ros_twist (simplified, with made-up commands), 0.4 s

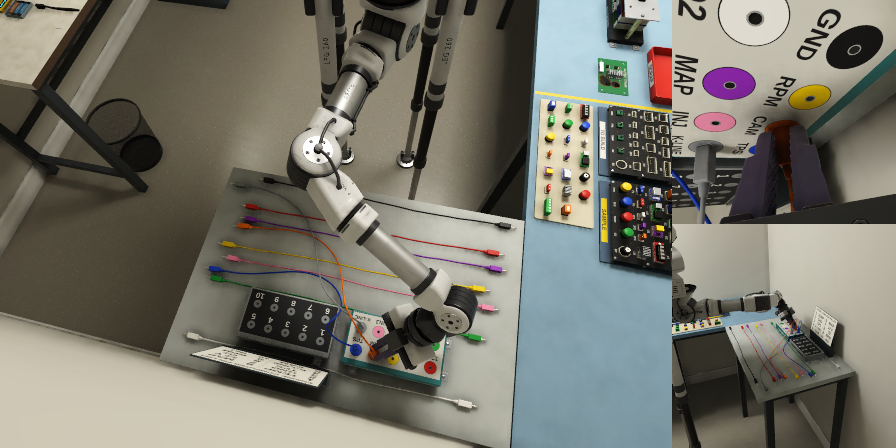R 871 1 58, 27 -56 -79, 90 43 0, 11. Base. Camera 967 -36 952, -39 -7 -92, -6 100 -5

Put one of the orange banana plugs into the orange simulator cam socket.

twist: {linear: {x: -0.001, y: 0.002, z: 0.003}, angular: {x: 0.00, y: 0.00, z: 0.00}}
gripper: {position: 0.026}
cmd_vel: {linear: {x: 0.000, y: 0.000}, angular: {z: 0.000}}
